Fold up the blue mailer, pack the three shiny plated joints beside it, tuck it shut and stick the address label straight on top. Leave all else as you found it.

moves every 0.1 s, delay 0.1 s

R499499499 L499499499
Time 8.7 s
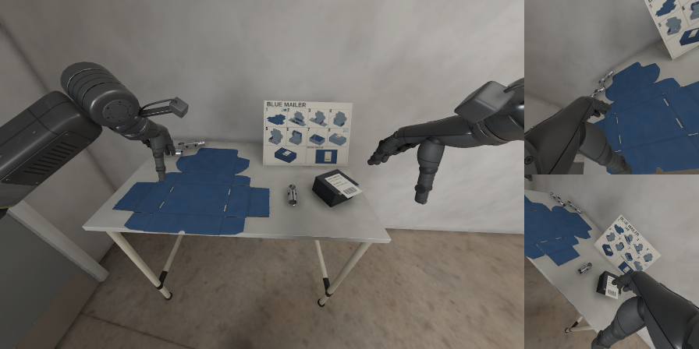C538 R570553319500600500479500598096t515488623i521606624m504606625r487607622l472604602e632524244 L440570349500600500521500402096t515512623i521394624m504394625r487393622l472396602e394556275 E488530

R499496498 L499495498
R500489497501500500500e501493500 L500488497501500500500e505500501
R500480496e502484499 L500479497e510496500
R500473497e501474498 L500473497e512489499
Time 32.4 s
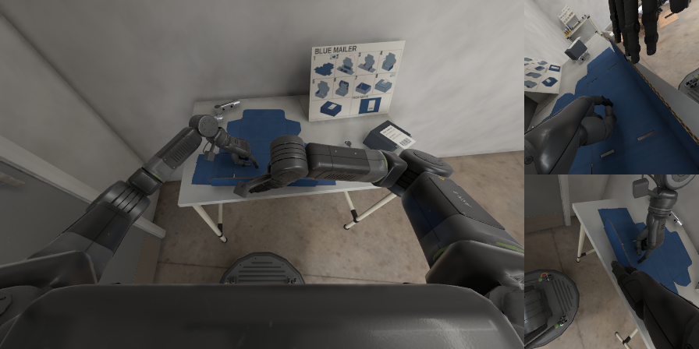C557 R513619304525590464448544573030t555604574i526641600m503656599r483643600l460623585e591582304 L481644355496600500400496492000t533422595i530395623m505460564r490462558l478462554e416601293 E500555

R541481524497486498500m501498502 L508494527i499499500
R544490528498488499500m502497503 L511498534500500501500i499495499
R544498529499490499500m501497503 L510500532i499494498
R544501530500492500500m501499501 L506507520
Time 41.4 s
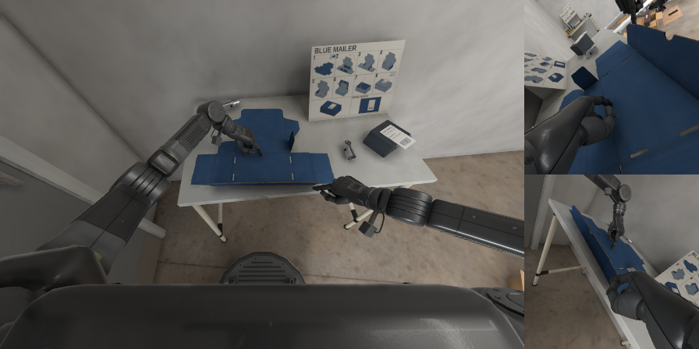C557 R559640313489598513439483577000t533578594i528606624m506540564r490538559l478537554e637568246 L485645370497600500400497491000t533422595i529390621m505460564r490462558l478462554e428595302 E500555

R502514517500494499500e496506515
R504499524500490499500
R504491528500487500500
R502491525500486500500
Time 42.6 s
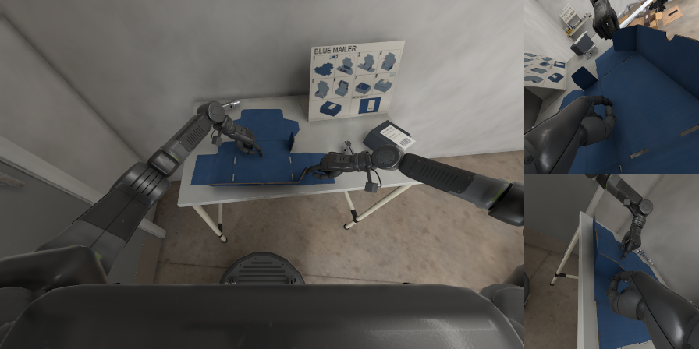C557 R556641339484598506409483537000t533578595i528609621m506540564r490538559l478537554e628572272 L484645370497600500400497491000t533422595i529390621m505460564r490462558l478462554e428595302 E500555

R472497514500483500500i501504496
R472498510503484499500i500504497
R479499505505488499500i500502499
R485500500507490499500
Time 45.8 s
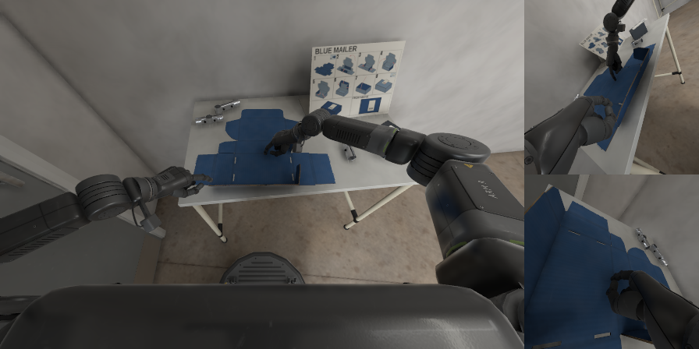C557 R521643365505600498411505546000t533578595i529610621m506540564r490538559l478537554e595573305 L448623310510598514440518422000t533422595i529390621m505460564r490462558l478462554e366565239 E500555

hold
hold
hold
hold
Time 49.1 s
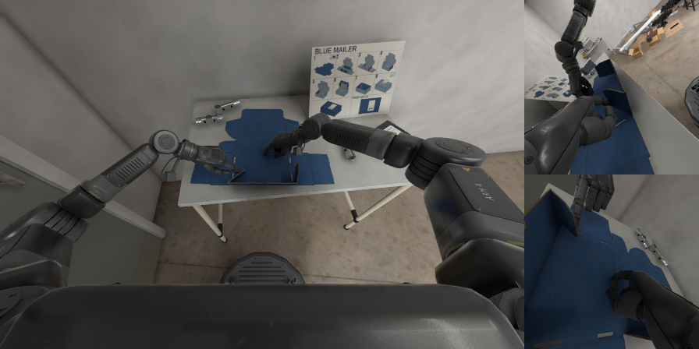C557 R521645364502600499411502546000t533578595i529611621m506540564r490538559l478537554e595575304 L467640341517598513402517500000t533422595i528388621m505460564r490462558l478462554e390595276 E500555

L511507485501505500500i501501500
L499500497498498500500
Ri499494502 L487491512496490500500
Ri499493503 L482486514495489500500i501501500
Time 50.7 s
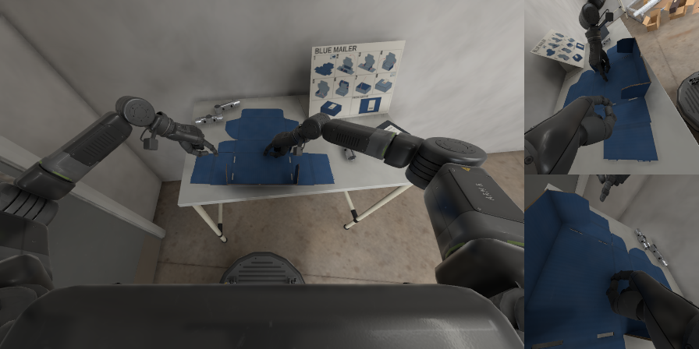C557 R521645364502600499411502546000t533578595i529611621m506540564r490538559l478537554e596575304 L442622351485598492411482459000t533422595i529390621m505460564r490462558l478462554e386579283 E500555

Ri499493502 L478511524492494518500
Ri499492503 L476517526492494517500
L476519526492495516500
L485512516495497511500
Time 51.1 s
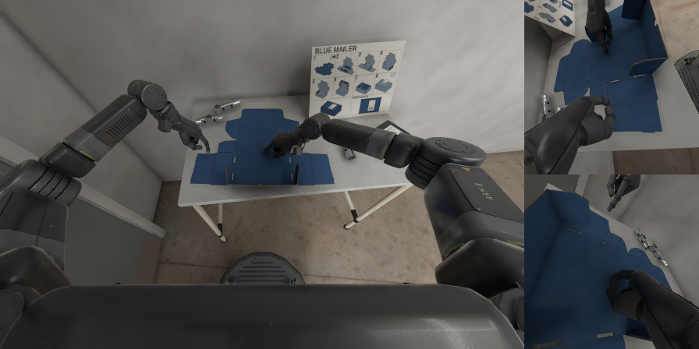C557 R520645364502600499411502546000t533578595i529610621m506540564r490538559l478537554e596575304 L431628361463590477422457455000t533422595i529390621m505460564r490462558l478462554e396577294 E500555

L495504506
hold
hold
hold
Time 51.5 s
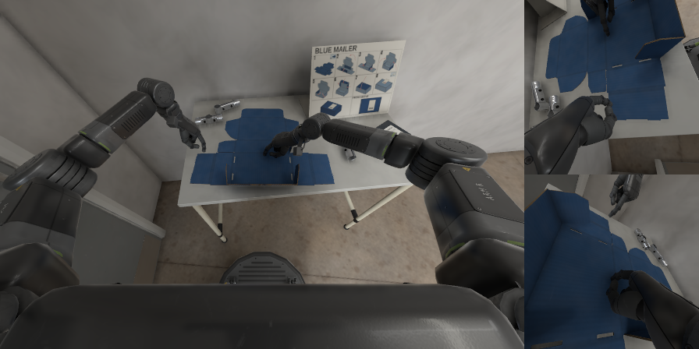C557 R521645364502600499411502546000t533578595i529610621m506540564r490538559l478537554e596575304 L429629363459588476424453455000t533422595i529390621m505460564r490462558l478462554e398577296 E500555

Ri499492503
L502500500
hold
hold
hold
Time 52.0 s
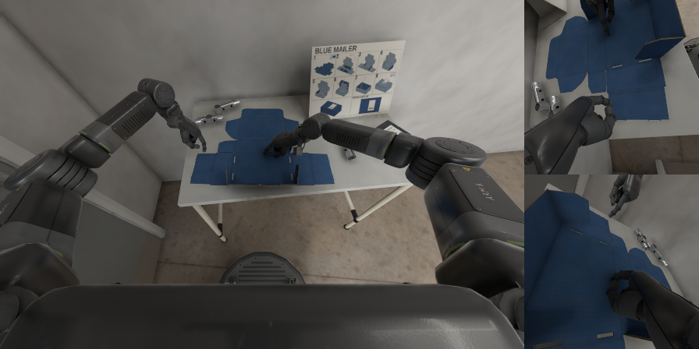C557 R520645364502600499411502546000t533578595i529610621m506540564r490538559l478537554e596575304 L430630363460588476424453455000t533422595i529390621m505460564r490462558l478462554e398577296 E500555

hold
Ri499492503 Lt505498500i500494498m500501506r500501501
Lt515491497i499485493m500497533r500504515l501502506
Lt520484491i498475483m499456560r497482551l497496532
Lt517480483i498475480m499397538r494428557l488459549
Lt506482481m499395501r493397522l486419526
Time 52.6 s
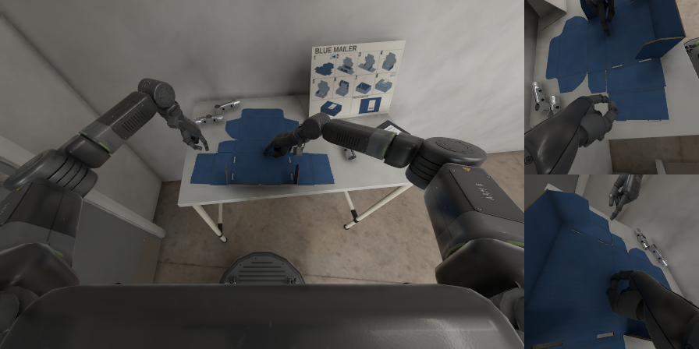C557 R520645364502600499411502546000t533578595i529610622m506540564r490538559l478537554e596575304 L430630363460588476424453455000t552410590i528369609m505437619r489458598l475464578e398577296 E500555

Lt501490487i499492492m500436476r496420490l485423496
Lt499495494l490458481
Lt500499500m500494494r499490491
L500501500t500501502r499493493l499497496
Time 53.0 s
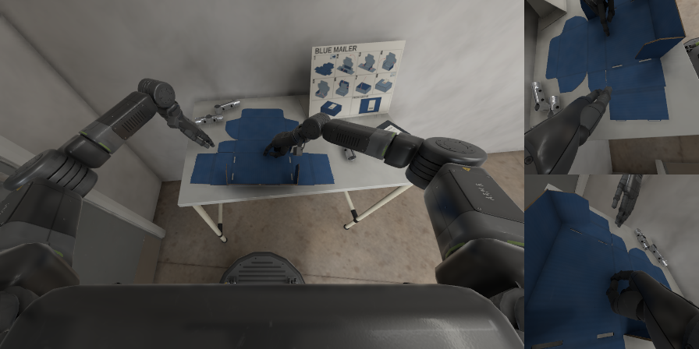C557 R520645364502600499411502546000t533578595i529610622m506540564r490538559l478537554e596575304 L430630363460588476424453455028t556396574i526357597m504349604r483362604l461379588e398577296 E500555

L499511502t501501500
L499521503500501500500t500500499
L501524502t500499499r500499499
L503519501
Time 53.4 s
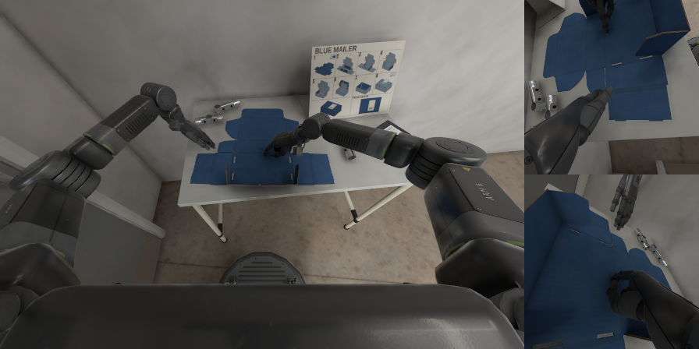C557 R520645364502600499411502546000t533578595i529610622m506540564r490538559l478537554e596575304 L429635364459588476424453456030t556397574i526357597m504347602r482356598l460378585e400580296 E500555

Ri499492502 L506511500
L508505499m500499499
L510504498m500499498
L510503499
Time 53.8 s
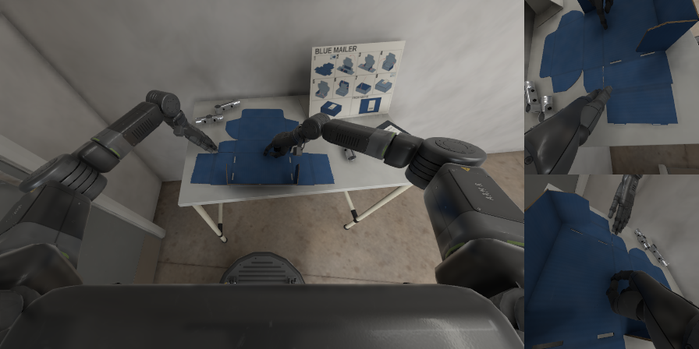C557 R521645365502600499412502547000t533578595i528609621m506540564r490538559l478537554e596575304 L432639365461589478423455455029t556396574i526357597m502348604r482356598l460378585e401581297 E500555

L508500498500500500500
Ri500493502 L506497497501501497500m503496496
L505496497503501494500m505494494
Ri500493502 L505495497504501491500
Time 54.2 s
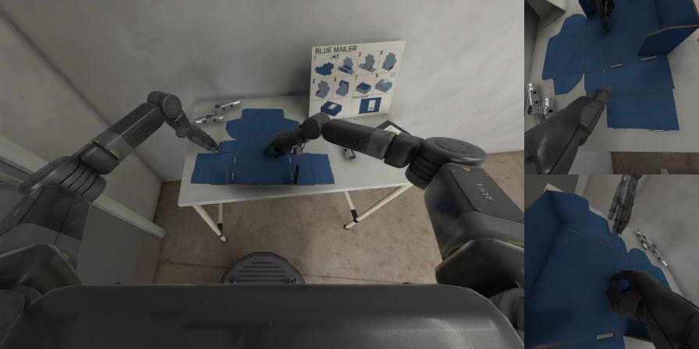C557 R521645364502600499411502546000t533578595i529608622m506540564r490538559l478537554e596575304 L433638364465592480421460453027t556396574i526357597m501351606r482356598l460378585e399582294 E500555

L507493497505501490500m506494493
Ri500496502 L510490497505502491500m507493492
L515487498
Ri500498501 L520484499m508492491
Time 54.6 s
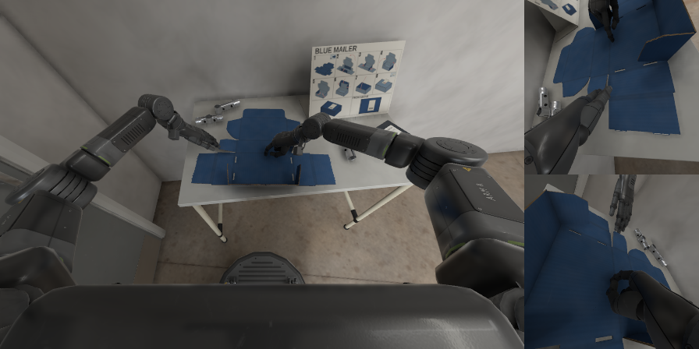C557 R521645365502600499412502547000t533578595i528605623m506540564r490538559l478537554e596575304 L436635364475596486418472450027t556396574i526357597m500352607r482356598l460378585e395583291 E500555

L528481500498502502500m509491490
L534480500495502506500m509491489e519488522
Ri501500500 L540481501493502510500i499501501m508491489
Ri501501500 L542485501493502512500i498504505m507492489
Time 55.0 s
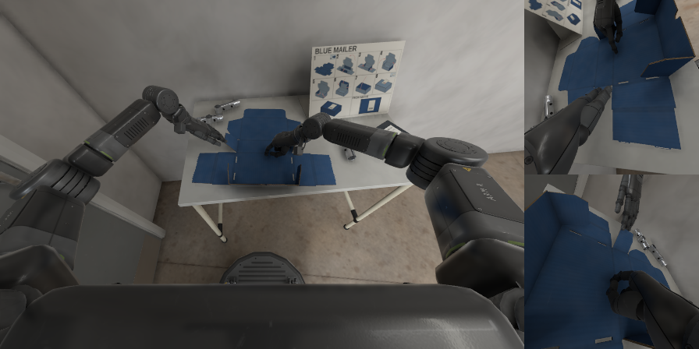C557 R521645365502600499412502547000t533578595i528606623m506540564r490538559l478537554e596575304 L447628364469593482420464452031t556396574i529352592m505348603r482356598l460378585e401579298 E500555

Ri501502500 L541496501494502511500m506492490
L537508500495501508500i495505507
Ri501502499 L530519499i495506508
L521524500i491507509m508492489
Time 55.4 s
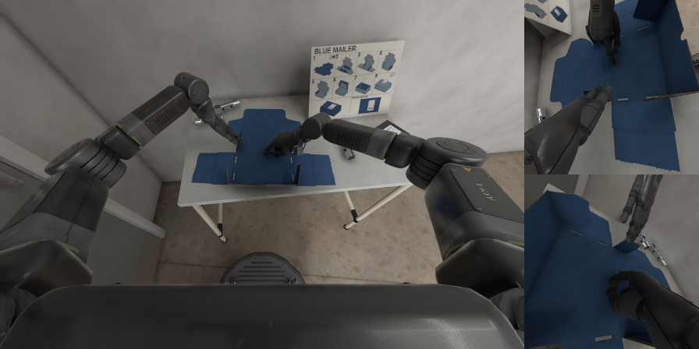C557 R521645365502600499412502547000t533578595i529609622m506540564r490538559l478537554e595575304 L460628364460589477423454455033t556396574i531354593m507343598r482356598l460378585e414579306 E500555

L514523500i498502502m503496494
Ri500501500 L507516499i500499499m503499497
L495493499m500500499
L484469499m498501502
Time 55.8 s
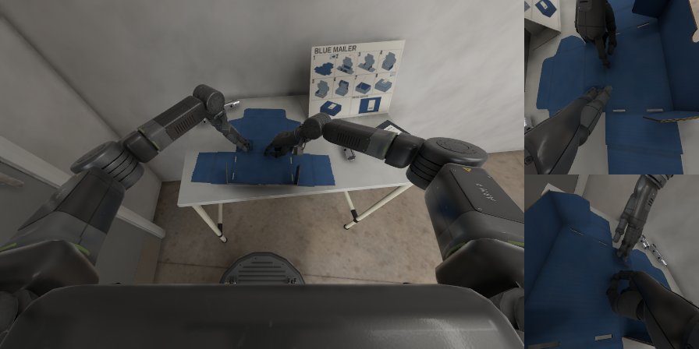C557 R521645364502600499412502547000t533578595i529609622m506540564r490538559l478537554e595575304 L465636364459588476424453456033t556396574i526357597m512339591r482356598l460378585e417581306 E500555

L471462500m499503506
L463470500m494506509
L461481499m494506508
L467485500m495504505
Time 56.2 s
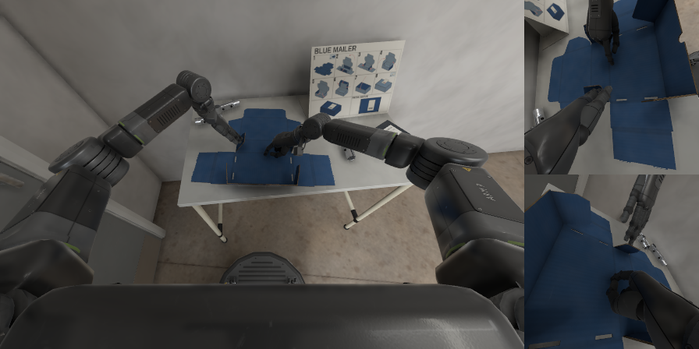C557 R521645364502600499412502547000t533578595i529610621m506540564r490538559l478537554e596575304 L451622364459588477424453456031t556396574i527356597m506345599r482356598l460378585e408576304 E500555

L479492499
L492496500
hold
hold
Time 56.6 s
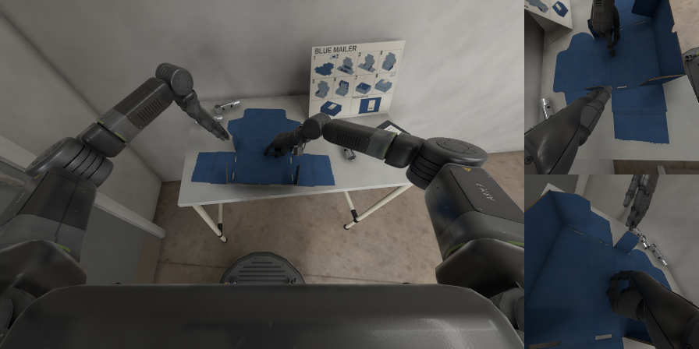C557 R521645364502600499412502547000t533578595i529610621m506540564r490538559l478537554e596575304 L446620364459588477424453456030t556396574i527356597m504346601r482356598l460378585e405575302 E500555

hold
Ri500499500
Lt504503502i499502503m500502503
Lt519521513i495511511m499522517r500511510l500502502
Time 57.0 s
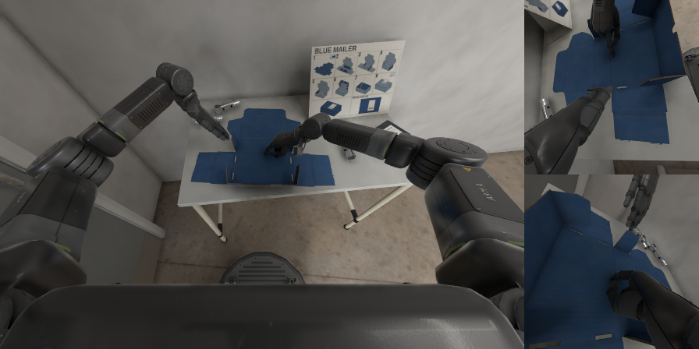C557 R521645364502600499412502547000t533578595i529610621m506540564r490538559l478537554e596575304 L446620364459588477424453456030t557397575i526357597m504347602r482356598l460378585e405575302 E500555

Ri500499500 Lt520550531i492520517m499576520r502552523l502524517
Lt496576543i491527519m501601484r506592501l512565512
Lt453588536i494525515m503576453r507585459l517576481
Ri500498501 Lt445563519i497518509m502530456r505545447l512551458
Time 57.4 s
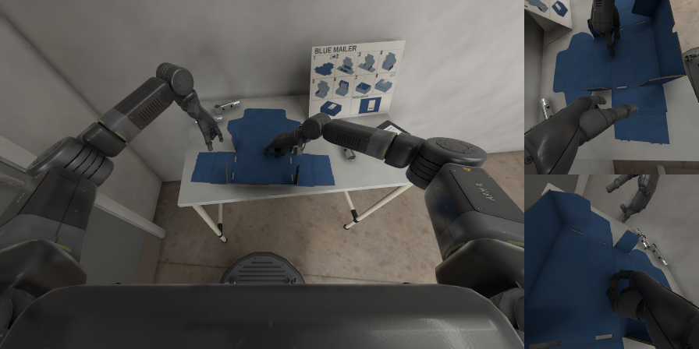C557 R521645364502600499412502546000t533578595i529611620m506540564r490538559l478537554e596575304 L446620364459588477424453456041t558474621i516385620m505451595r488450599l470445596e405575302 E500555

Lt457537502l509516465
Ri500497501 Lt482516497m500501495l504501486
Lt493508497l501500496
Lm500500499
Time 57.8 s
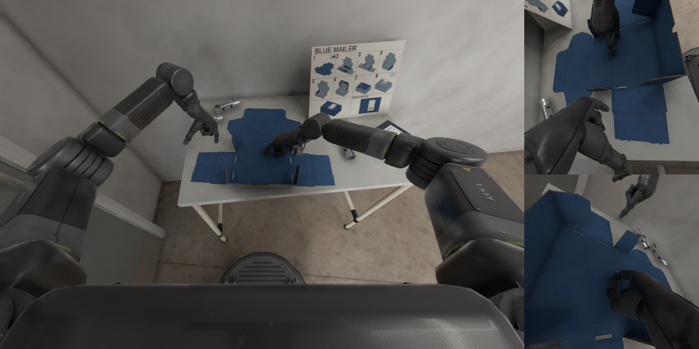C557 R521645364502600499412502547000t533578595i529610621m506540564r490538559l478537554e595575304 L446620364459588477424453456071t517511623i515395624m506457575r490460566l479461561e405575302 E500555

Ri500498501
L502499501501501499500t499491502i500511502
Ri500498502 L505498504502504498500t500485502i500517502
Ri500496502 L508498508503506497500t500483501i500516501
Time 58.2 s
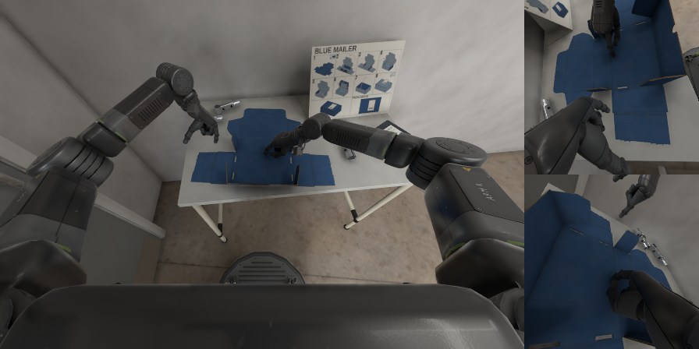C557 R521645364502600499412502547000t533578595i529610621m506540564r490538559l478537554e596575304 L447620365460589479421455458054t515501625i515409626m506456574r490460566l479461560e406575303 E500555

Ri500497502 L509498510503507496500t500488500i500512500
L509498510503507495500t500489500i500512500
L508498509503507495500t500488500i500512500e505497504
L508498509503507496500t500488500i500512500
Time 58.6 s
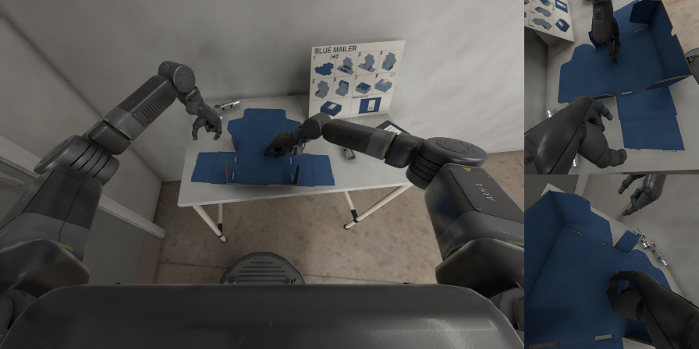C557 R521645364502600499411502546000t533578595i529610622m506540564r490538559l478537554e595575304 L451620369464592486415461463034t515488625i515422626m506456574r490460566l479461560e408575304 E500555

Ri500497501 L508498509503507496500t500490500i500512500
L509498509503507496500t500491500i500507500
L508498509503507496500t500491500i500506500
Ri500498500 L509498509503506496500t500499499i500504499
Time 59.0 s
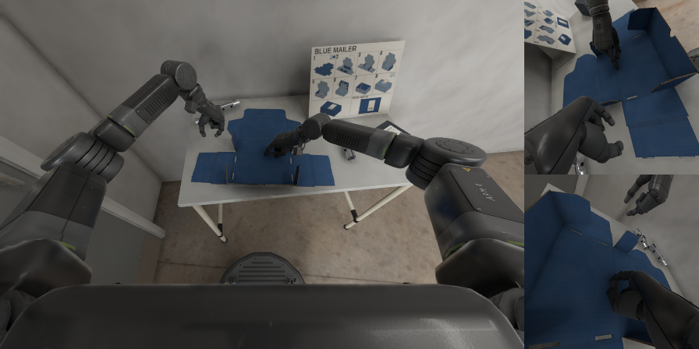C557 R521645364502600499411502547000t533578595i529609622m506540564r490538559l478537554e595575304 L454620374468594493410467471016t515475625i516433626m506456574r490460566l479461560e411574306 E500555

L508498509503506496500t500494498i501510498m500500498r500500498l500500498
L508498509503507496500t500497500i500501500m501500500r500500499l500500499
L509498509503507496500t500496500i500502500m501500500
L509499509503507496500t500502501i499496501m500500501r500500501
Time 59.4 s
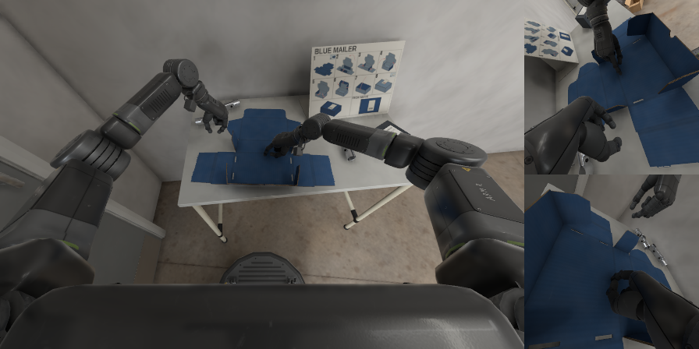C557 R521645364502600499411502547000t533578595i529610621m506540564r490538559l478537554e595575304 L458619378473596500406474478009t516471624i516438625m507456574r490460565l478461559e415574307 E500555

L509499509503507496500t500499500i499500500
L510500509503506496500t499500500i499498500
L510500509503506496500
R500502497 L511500508503506496500
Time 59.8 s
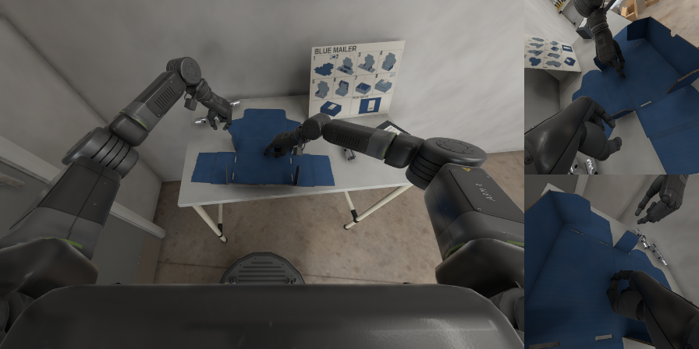C557 R521645364502600499412502547000t533578595i529610621m506540564r490538559l478537554e595575304 L463620383480598507403481487010t515471624i515436625m507456574r490460566l478461559e419574309 E500555

R500494497 L511501507503506496500
R496491495500499499500 L511502506502505497500
R486494491503499504500i501498501 L510503505502504497500
R478501486505499509500i500501500 L511504503502503498500
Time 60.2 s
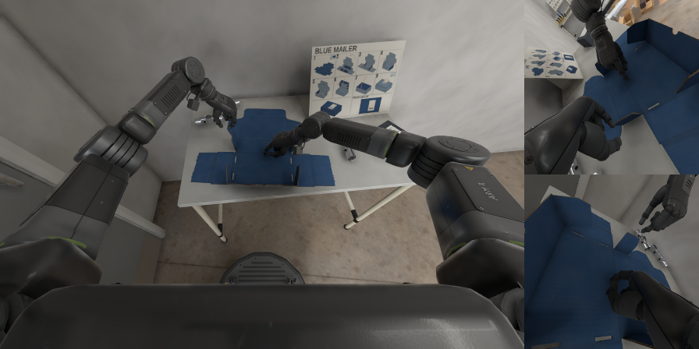C557 R517644361499600501411499546000t533578595i529608622m506540564r490538559l478537554e596575303 L468621385485598511401485493010t515471624i515436625m507456574r490460566l478461559e424574310 E500555

R475505483505499511500i500502499e502512494 L510508501
R475506484506499511500e501513494 L509510499
R474507484506499511500e499515494 L508511499
R474507484506499512500 L506512499
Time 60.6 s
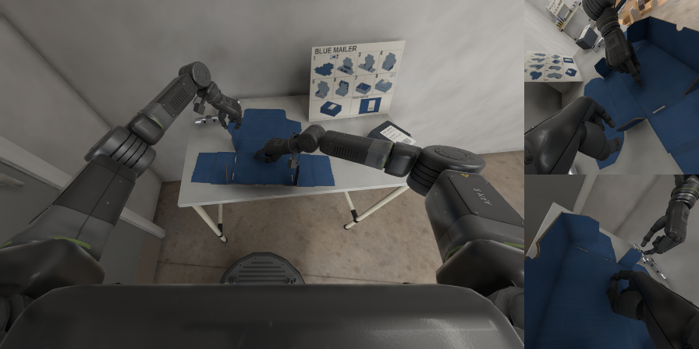C557 R507646357485599508412483544000t533578595i529610621m506540564r490538559l478537554e597580300 L471625386485598511401486494010t515471624i515436625m507456574r490460566l478461559e427576311 E500555

R473507484506499512500 L504513499
R479507487505499510500 L502514499
R488509492 L502514499
R497511497 L502511498t500496500i500504500
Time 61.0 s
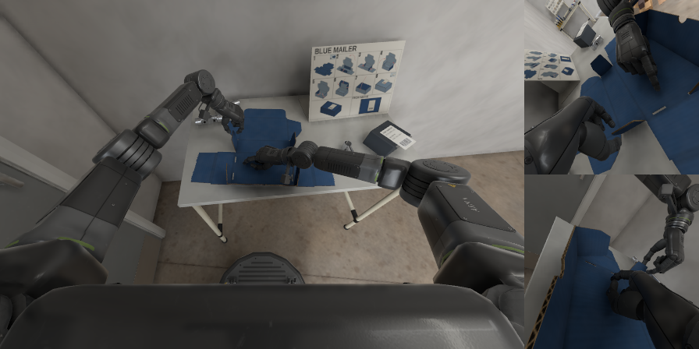C557 R499649352472595514414469541000t533578595i529610621m506540564r490538559l478537554e596587298 L473631386485598511401486494010t515471624i515436625m507456574r490460566l478461559e429578311 E500555

R500513499 L503506498
R501510499 L503500499t500496500i500504500
R501509498 Lt500496500i500504500
Ri500498501 Li500504500
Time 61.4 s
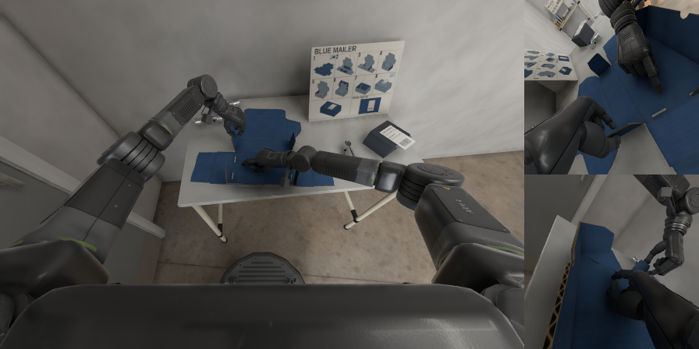C557 R498652353470594515415467541000t533578595i529614619m506540564r490538559l478537554e595589297 L474633386485598511401486494003t515466624i516441625m506456574r490460566l478461559e430579311 E500555

Ri499494503 Lt500496500i500504500
Rt499499500 Lt500496500i500504500
Ri499492504 Lt500496500i500505500
Ri500494503 Lt500496500i501505500
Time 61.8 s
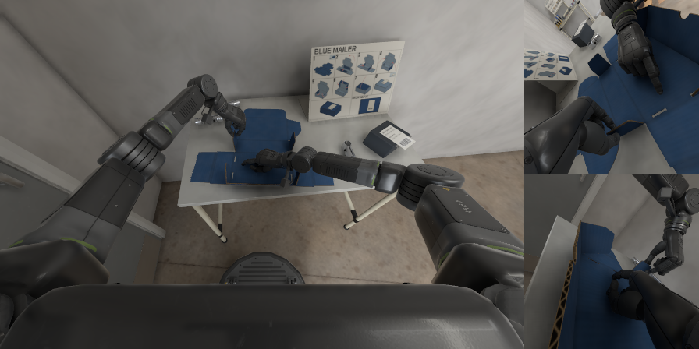C557 R498652353470594515415466541000t532578594i529614620m506540564r490538559l478537554e595589297 L474633386485598511401486494000t515462624i516446626m506456574r490460566l478461559e430579311 E500555

Ri500492503 Lt500499499i500502499
Ri500492503 Lt501493497i501508496m500500498r500500499l501500499
R500506499t500500501i500491504 Lt501486495i502512494m500500497r500500497l501500497
Ri499490504 Lt502483494i503513493m500500497
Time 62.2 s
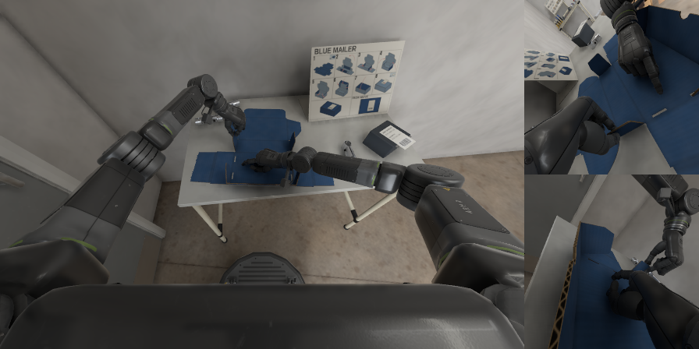C557 R498652353469594515415466541000t532578594i529614620m506540564r490538559l478537554e595589297 L474633386485598511401486494000t515462624i517448625m506456572r490460565l479461558e430579311 E500555

L498499499m500500497r500500497l501500497
Ri499489504 L497499499t502486495m500500497r500500497
Lt501487495i501515494m500500497r500500497l500499498
L499499499500501500500m500500497r500500497l500500498
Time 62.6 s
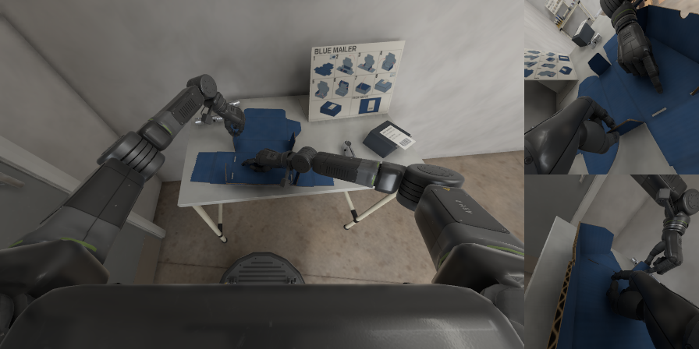C557 R498652353469594515415466541000t532578595i529613620m506540564r490538559l478537554e595589297 L473633386485598511401486494000t515460624i518447625m506456569r490460561l479461555e430579311 E500555

Ri499489504
Lt502487495m500500497r500499497l500499498
Ri499488504 L500498499
L500494492501500500500m500500497
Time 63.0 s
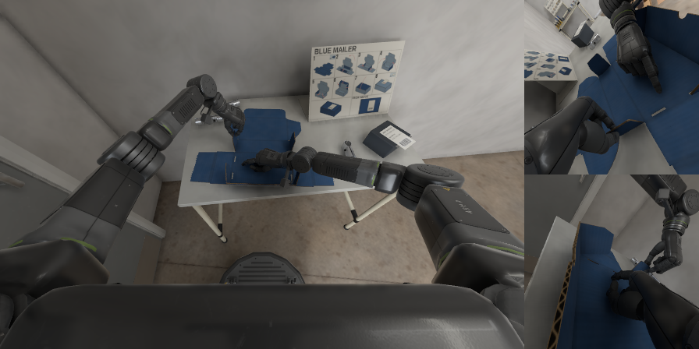C557 R498652353469594515415466541000t532578595i529612621m506540564r490538559l478537554e595589297 L473633386485598511401486495000t515460624i516447625m507456565r491459558l479460552e430579311 E500555

Ri499488504 L501489485m500499498r499499499l500499499
Ri499487504 L501488479502500500500
L500489476e472506489
Ri498487504 L499491475502500500500r500498499e473505488
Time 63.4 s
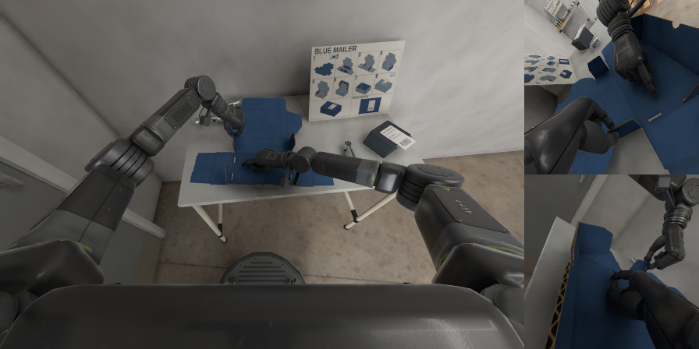C557 R498651352469594515415466541000t532578595i531611621m506540564r490538559l478537554e595589297 L473629379485598514401486494000t515460624i516447625m507455563r490459557l478459551e420582307 E500555

Ri497487504 L500494474502500499500e476506487
Ri496487504 L501497478504500498500e478508485
Ri495487504 L500500481507501498500
L500502484510501498500
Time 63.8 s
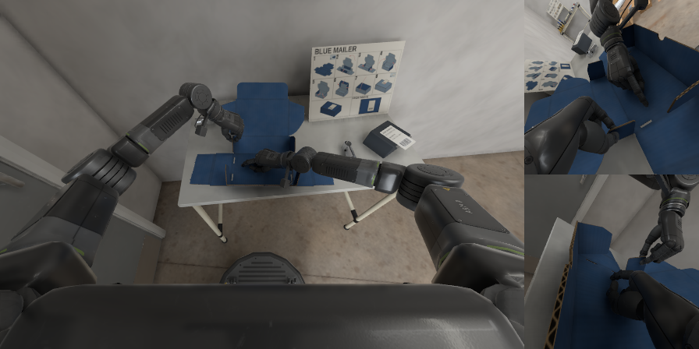C557 R497651352469594515415466540000t532578595i531611621m506540564r490538559l478537554e595589297 L473628371487597521401488493000t514460624i516447625m507455563r490457556l478459551e410585301 E500555

Ri495486504 L499503484511501497500
L499505484513501497500
Ri495486504 L499506484515501498500
Ri495487504 L500508484517502498500
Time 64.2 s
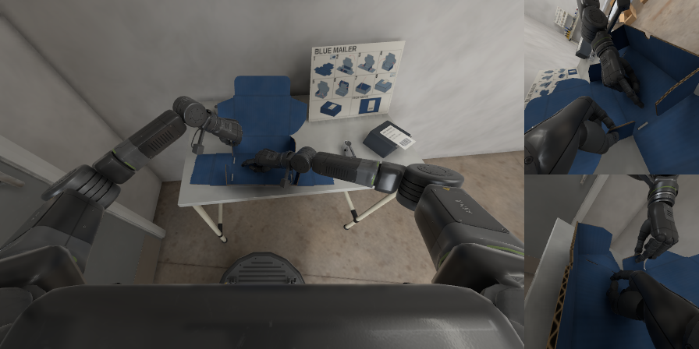C557 R497651352469594515415466540000t532578595i530610621m506540564r490538559l478537554e595589298 L473629366491590542401493492000t514460624i516447625m507455563r490457556l478459551e402589293 E500555

Ri495487504 L500509484518502498500t505487495m500500499
Ri495487504 L499510485517502498500
L499512487516502498500
L499513488515502498500
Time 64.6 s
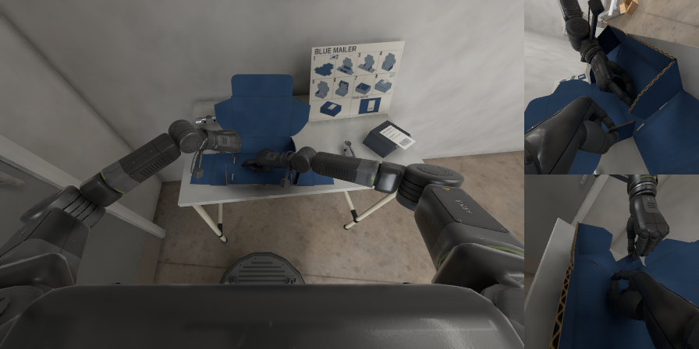C557 R497651352469594515415466540000t532578595i529610621m506540564r490538559l478537554e595589298 L473631362494579561400498494000t515460623i516447625m507455562r490457556l478459551e394594282 E500555

Ri495486504 L500513488514502499500
L499513491509502499500
L500512495504501500500
L499511498
